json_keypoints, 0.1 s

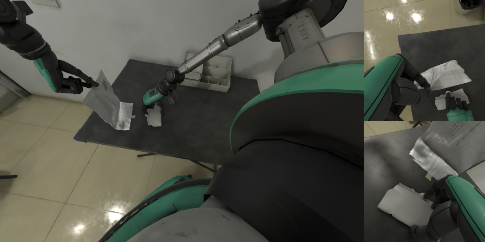R 469 -180 787, 0 -1 -100, 46 89 -1, 39, tips 15 10 124, 15 82 125, 7 44 74, -10 40 66, -22 39 60. L 547 -14 973, -18 -71 -68, -17 -66 73, 0, tips 13 -40 125, 16 -53 126, 6 -45 63, -10 -43 56, -22 -42 51. Camera 116 -46 1276, 40 -38 -84, -59 -80 8
{"right": {"points": [468.9, -178.6, 907.1, 455.0, -205.6, 787.3, 482.2, -153.7, 786.9], "thumb": [15.0, 9.6, 124.3], "index": [14.7, 82.5, 125.2], "middle": [6.5, 44.0, 73.8], "ring": [-9.9, 40.2, 65.9], "little": [-21.7, 39.1, 59.6]}, "left": {"points": [567.6, 70.9, 1055.3, 544.9, -20.7, 980.5, 548.3, -7.4, 965.9], "thumb": [13.4, -40.4, 125.0], "index": [16.5, -52.9, 126.0], "middle": [6.4, -44.7, 62.9], "ring": [-10.3, -43.1, 56.1], "little": [-22.0, -42.0, 50.8]}}

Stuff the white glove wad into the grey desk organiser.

{"right": {"points": [469.1, -178.7, 907.1, 456.5, -202.9, 787.4, 481.0, -156.3, 786.9], "thumb": [15.1, 13.6, 124.3], "index": [14.7, 77.4, 125.2], "middle": [6.5, 44.0, 73.9], "ring": [-9.9, 40.2, 66.0], "little": [-21.3, 39.3, 58.8]}, "left": {"points": [567.7, 71.1, 1055.3, 545.0, -20.5, 980.4, 548.3, -7.2, 965.9], "thumb": [16.4, -58.4, 118.2], "index": [19.2, -36.6, 119.9], "middle": [6.4, -44.5, 62.6], "ring": [-10.4, -43.4, 55.9], "little": [-21.6, -41.8, 51.2]}}
